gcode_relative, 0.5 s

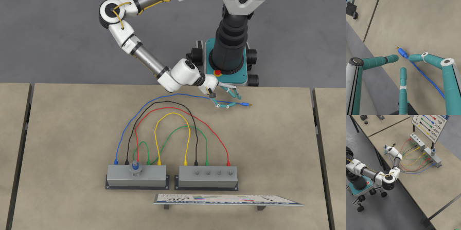R 480 -36 40, 6 77 -64, -6 -63 -77, 25, tips 0 -19 199, 16 10 199, -16 9 199. Base. Camera 1355 -315 1703, -43 1 -90, -2 100 2

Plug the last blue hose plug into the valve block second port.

G91 G1 X2.7 Y17.2 Z-15.7 A-0.3 B-0.1 C0.3 S24.6
